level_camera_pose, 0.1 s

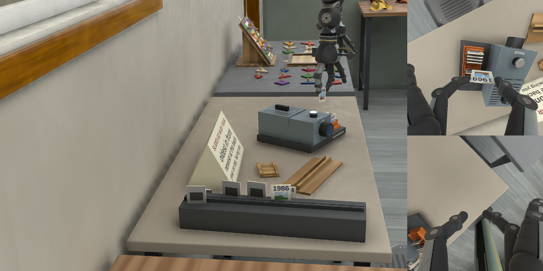R 486 511 2257, 0 100 0, 83 0 56, 27, tips 0 -23 145, 23 99 132, 0 21 147, -23 103 129. L 383 530 1897, -6 99 -8, -61 -10 -79, 43, tips 0 46 145, 23 -103 128, 0 -16 146, -23 -103 128. Base. Camera 702, -2 34 94, 100 6 0
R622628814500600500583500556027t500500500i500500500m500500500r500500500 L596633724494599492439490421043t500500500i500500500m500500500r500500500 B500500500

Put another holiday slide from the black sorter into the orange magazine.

Ri500503498 L596640729493599492434490425029t500493500m500508497
